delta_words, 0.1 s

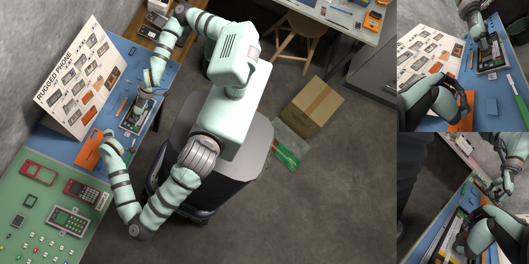R 3 1470 643, 1 100 -1, -50 0 -87, 5, tips 14 27 91, 15 52 91, 5 36 62. L -107 1435 507, 0 100 0, 30 0 -95, 0, tips 15 -35 88, 17 -43 90, 5 -37 51. Base. Camera 2297, 16 92 37, 98 -17 0

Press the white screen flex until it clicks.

R left 1 down 4 ccw 7 tipleft 1 open 1t500499500i500500500m500500500 L right 0 tipaway 0t500504501i499497501m500499500 B500500500
